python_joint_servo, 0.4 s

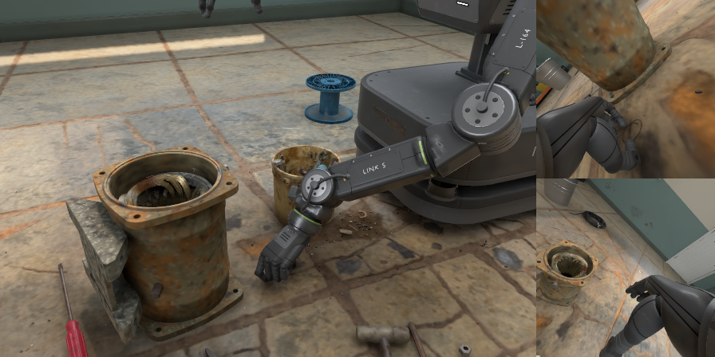R joints 115 23 -109 98 -105 69 -100, 567 -34 460, 0 0 -100, 100 0 0, 81, tips 13 -10 103, 18 89 104, 3 90 105, -11 90 102, -24 88 86. L joints 35 22 -67 56 5 -45 78, 561 196 -1, 1 0 -100, -96 -29 0, 12, tips 15 -22 91, 15 -55 91, 5 -37 58, -8 -33 52, -18 -33 47. Torso joints 107. Camera 784 814 613, -27 -82 -51, -95 32 -1
right.servo_j([2.013, 0.402, -1.906, 1.709, -1.832, 1.196, -1.753])
right.gripper.move(0.081)
right.move_thumb(0.013, -0.010, 0.103)
right.move_index(0.018, 0.089, 0.104)
right.move_middle(0.003, 0.090, 0.105)
right.move_ring(-0.011, 0.090, 0.102)
right.move_little(-0.024, 0.088, 0.086)
left.servo_j([0.610, 0.392, -1.174, 0.985, 0.089, -0.778, 1.364])
left.gripper.move(0.012)
left.move_thumb(0.015, -0.022, 0.091)
left.move_index(0.015, -0.055, 0.091)
left.move_middle(0.005, -0.037, 0.058)
left.move_ring(-0.008, -0.033, 0.052)
left.move_little(-0.018, -0.033, 0.047)
torso.move(0.107)

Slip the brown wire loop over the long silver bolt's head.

right.servo_j([2.013, 0.402, -1.906, 1.709, -1.832, 1.196, -1.752])
left.servo_j([0.629, 0.429, -1.206, 1.056, 0.117, -0.820, 1.377])
left.gripper.move(0.000)
left.move_thumb(0.015, -0.028, 0.089)
left.move_index(0.015, -0.049, 0.089)
left.move_middle(0.005, -0.037, 0.055)
left.move_ring(-0.008, -0.033, 0.050)
left.move_little(-0.017, -0.034, 0.044)
